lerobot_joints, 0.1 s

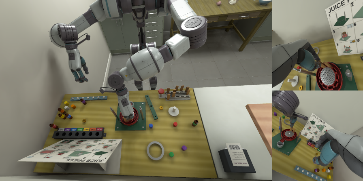R joints 39 68 -17 130 60 -89 43, 540 -352 347, 1 0 -100, 100 0 1, 41, tips 21 27 153, 34 89 154, 9 88 155. L joints 98 12 -107 85 56 -82 106, 751 -91 183, 0 -1 -100, -90 -43 0, 0, tips 22 -46 153, 26 -68 156, 9 -56 79. Torso joints 571. Base. Camera 1045 54 899, -55 -12 -82, -2 99 -13
{"right_j1.pos": 39.2, "right_j2.pos": 67.9, "right_j3.pos": -16.9, "right_j4.pos": 130.2, "right_j5.pos": 59.5, "right_j6.pos": -88.8, "right_j7.pos": 43.1, "right_grip.pos": 34, "right_thumb_x.pos": 21.1, "right_thumb_y.pos": 27.5, "right_thumb_z.pos": 153.3, "right_index_x.pos": 33.5, "right_index_y.pos": 88.7, "right_index_z.pos": 154.5, "right_middle_x.pos": 9.2, "right_middle_y.pos": 88.4, "right_middle_z.pos": 154.7, "left_j1.pos": 97.9, "left_j2.pos": 11.7, "left_j3.pos": -106.6, "left_j4.pos": 85.2, "left_j5.pos": 56.0, "left_j6.pos": -81.7, "left_j7.pos": 106.3, "left_grip.pos": 0, "left_thumb_x.pos": 22.0, "left_thumb_y.pos": -46.0, "left_thumb_z.pos": 153.2, "left_index_x.pos": 26.0, "left_index_y.pos": -67.7, "left_index_z.pos": 156.0, "left_middle_x.pos": 8.8, "left_middle_y.pos": -55.8, "left_middle_z.pos": 78.8, "t1.pos": 570.6, "forward.pos": 0.0, "left.pos": 0.0, "turn_left.pos": 0.0}

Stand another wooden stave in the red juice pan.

{"right_j1.pos": 39.2, "right_j2.pos": 67.9, "right_j3.pos": -16.9, "right_j4.pos": 130.2, "right_j5.pos": 59.5, "right_j6.pos": -88.8, "right_j7.pos": 43.1, "right_grip.pos": 34, "right_thumb_x.pos": 20.9, "right_thumb_y.pos": 27.7, "right_thumb_z.pos": 153.3, "right_index_x.pos": 33.4, "right_index_y.pos": 88.5, "right_index_z.pos": 154.8, "right_middle_x.pos": 9.1, "right_middle_y.pos": 88.6, "right_middle_z.pos": 154.8, "left_j1.pos": 97.8, "left_j2.pos": 11.8, "left_j3.pos": -106.7, "left_j4.pos": 85.2, "left_j5.pos": 55.8, "left_j6.pos": -81.6, "left_j7.pos": 106.3, "left_grip.pos": 0, "left_thumb_x.pos": 26.4, "left_thumb_y.pos": -61.1, "left_thumb_z.pos": 148.2, "left_index_x.pos": 27.9, "left_index_y.pos": -49.9, "left_index_z.pos": 149.7, "left_middle_x.pos": 8.8, "left_middle_y.pos": -55.9, "left_middle_z.pos": 78.9, "t1.pos": 570.6, "forward.pos": -0.1, "left.pos": 0.0, "turn_left.pos": 0.0}
